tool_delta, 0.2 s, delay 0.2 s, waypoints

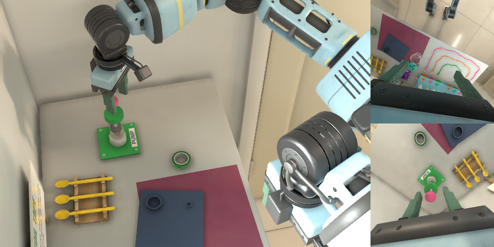R -158 901 791, -1 100 1, -36 0 -93, 50. L 153 720 370, 0 100 0, 41 0 -91, 110. Base. Camera 1087, 0 78 62, 100 1 0

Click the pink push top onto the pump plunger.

R573533489500501500500 L500500500 B501499500
